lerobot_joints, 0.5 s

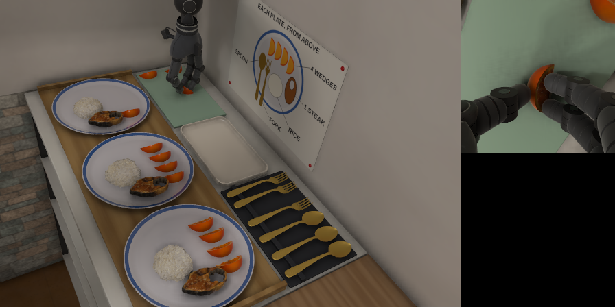R joints 83 26 -106 66 -70 1 134, 926 -216 33, 1 0 -100, 100 -5 1, 12, tips 0 -19 177, 15 16 178, -15 15 178. Torso joints 852. Base. Camera -2 -874 771, 67 34 -66, 54 -84 12
{"j1.pos": 82.7, "j2.pos": 25.5, "j3.pos": -105.7, "j4.pos": 65.6, "j5.pos": -69.6, "j6.pos": 0.9, "j7.pos": 134.4, "grip.pos": 8, "thumb_x.pos": 0.0, "thumb_y.pos": -19.1, "thumb_z.pos": 176.5, "index_x.pos": 15.2, "index_y.pos": 15.6, "index_z.pos": 178.3, "middle_x.pos": -15.2, "middle_y.pos": 15.5, "middle_z.pos": 177.9, "t1.pos": 851.6, "forward.pos": 0.0, "left.pos": 0.0, "turn_left.pos": 0.0}

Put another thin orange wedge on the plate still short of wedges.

{"j1.pos": 87.2, "j2.pos": 28.3, "j3.pos": -114.7, "j4.pos": 74.1, "j5.pos": -64.1, "j6.pos": 3.9, "j7.pos": 93.0, "grip.pos": 0, "thumb_x.pos": 0.0, "thumb_y.pos": -16.8, "thumb_z.pos": 175.9, "index_x.pos": 15.2, "index_y.pos": 12.7, "index_z.pos": 177.3, "middle_x.pos": -15.2, "middle_y.pos": 12.6, "middle_z.pos": 177.0, "t1.pos": 853.0, "forward.pos": 0.0, "left.pos": 0.0, "turn_left.pos": 0.0}
